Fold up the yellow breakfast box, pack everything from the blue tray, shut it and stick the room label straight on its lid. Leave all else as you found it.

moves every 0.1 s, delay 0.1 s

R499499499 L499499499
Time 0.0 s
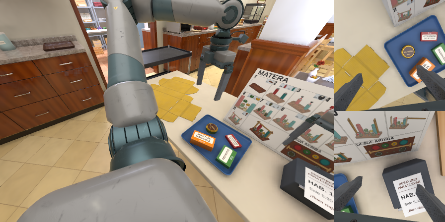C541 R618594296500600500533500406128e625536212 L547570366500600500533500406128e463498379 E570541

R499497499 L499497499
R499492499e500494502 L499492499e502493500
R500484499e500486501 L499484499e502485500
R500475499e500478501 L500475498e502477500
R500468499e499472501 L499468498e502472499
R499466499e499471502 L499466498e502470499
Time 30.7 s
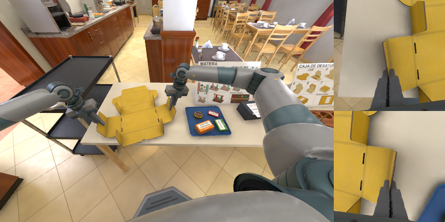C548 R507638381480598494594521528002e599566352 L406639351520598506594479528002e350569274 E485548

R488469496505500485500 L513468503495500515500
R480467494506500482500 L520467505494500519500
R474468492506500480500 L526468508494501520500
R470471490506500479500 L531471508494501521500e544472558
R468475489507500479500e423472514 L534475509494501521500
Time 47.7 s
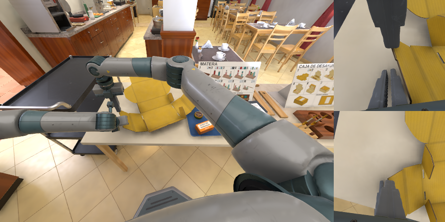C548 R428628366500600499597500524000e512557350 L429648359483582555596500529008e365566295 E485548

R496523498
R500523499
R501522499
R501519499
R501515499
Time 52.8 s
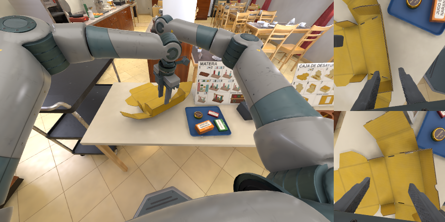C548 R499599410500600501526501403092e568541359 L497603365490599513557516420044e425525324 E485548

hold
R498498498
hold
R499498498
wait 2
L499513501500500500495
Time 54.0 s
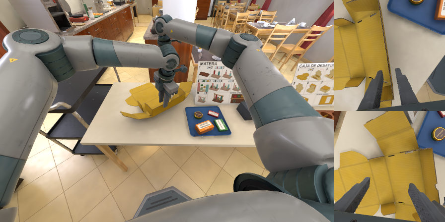C548 R498599409500600501526501403092e567541359 L496615367490599512558516420029e426532325 E485548

L499518502
hold
hold
L499500498501500499471
L499499498
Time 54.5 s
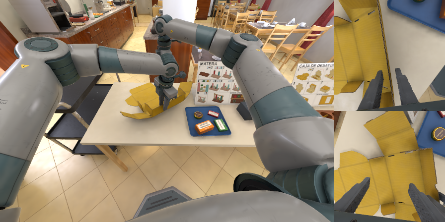C548 R498599409500600501526501403092e567541359 L496620368490599513557516420028e426535326 E485548

hold
hold
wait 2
L497499498500500500500
L493499496500501500500
L486501493499503500500
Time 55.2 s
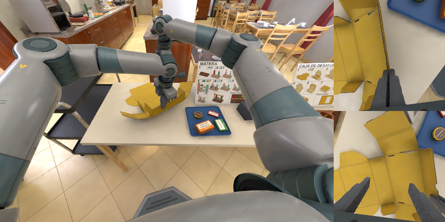C548 R498599409500600501526501403092e567541359 L495620367491599513557516420003e425535326 E485548

L479504489499505499500
L472510484498507498500
L466516479497508498500
L460521476495509497500e454514489
L456525474494510497500
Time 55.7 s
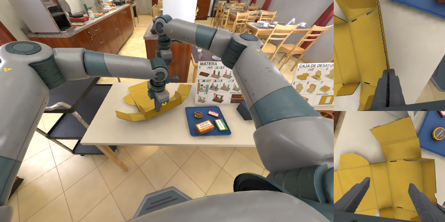C548 R498599409500600501526501403092e567541360 L483625361494599511548512413003e412538323 E485548

L452528474494511497500
R498501498 L450529475494511497500
R492509494 L449529477494511498500
R485520490 L450528479494511498500
R480528486 L454524482494510498500e461515480
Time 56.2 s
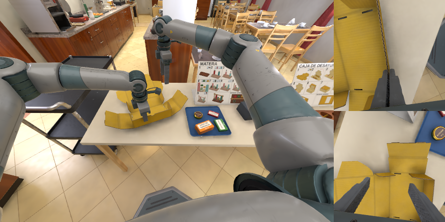C548 R497601409500600501526501403092e567542360 L466635353498600504536505407003e393545317 E485548

R478532485 L458519484495509498500e466513481
R477533484 L466512488497507499500e472507483
R477533485 L474505490498505500500
R476534484 L483502493499503500500
R478532485 L490500496
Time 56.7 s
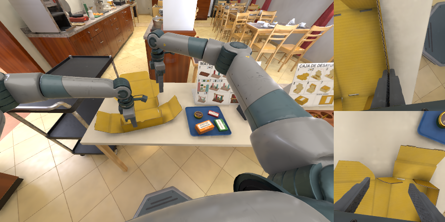C548 R488614403500600501526500403092e562549361 L454639349500600501526501404003e382547310 E485548

R483523489 L495500497
hold
hold
L500499499
R500499498 L500499499
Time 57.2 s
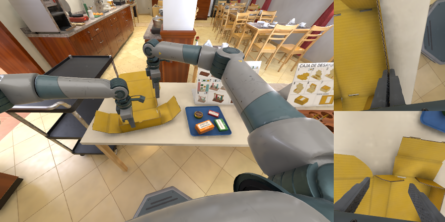C548 R484620401500600501526501403092e559552361 L452639348500600500526500403003e381547309 E485548

hold
hold
L500499499500500500500
R501499499
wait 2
R501510498
R500521497
R499530497
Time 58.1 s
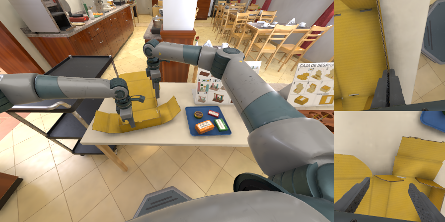C548 R484622400500600501526501403092e560553361 L452639348500600501526501403003e381547309 E485548

R499533497
R499530497
R499526496
R500518493
R502511490
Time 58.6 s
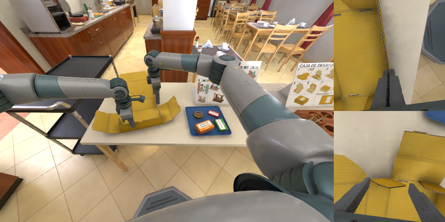C548 R483633399500600500526500403092e559559361 L452639348500600501526501403003e381547309 E485548

R504505487
R505501486
R504497484
R504494481
R505492479e508495500
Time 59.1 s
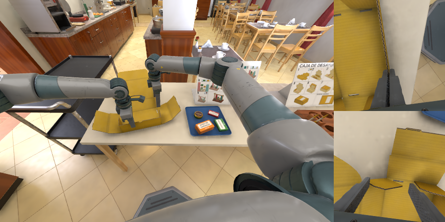C548 R485634394500600501526501403092e563560360 L452639348500600501526501403003e381547309 E485548

R507493476e510493500
R507494475e512497499
R507496474499500500492e512498499
R507500476
R506503478499500500481
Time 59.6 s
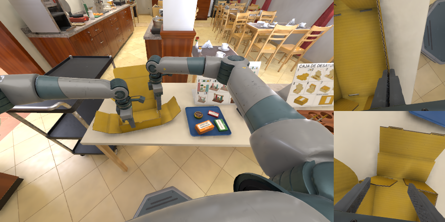C548 R487633386500600501526501403084e569558360 L452640348500600501525501403003e381547309 E485548

R505507480
R505509482499500500480
R504510485
R503509488 L500499499500500500523
hold
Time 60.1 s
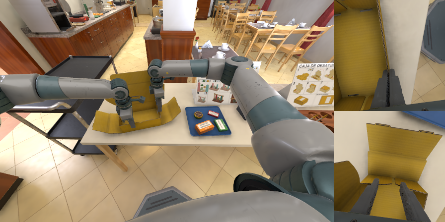C548 R488635380499600502525502403051e572560360 L452640348499600500525500403010e381547310 E485548

R502508494
hold
L500496500
L500476500
L500457500
